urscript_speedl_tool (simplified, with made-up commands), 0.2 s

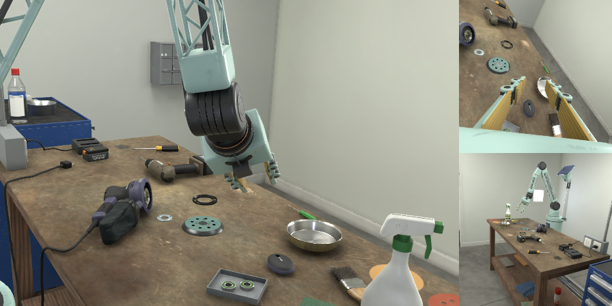R 81 355 1016, 28 61 74, 93 -36 -6, 58. Base. Camera 579, 1 28 96, 100 -5 0

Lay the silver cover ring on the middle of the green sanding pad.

speedl(in_tool([0.087, -0.178, 0.122, 0.43, 0.03, -0.23]), a=5)
rq_move(170)
set_base([0.000, 0.000, 0.00])
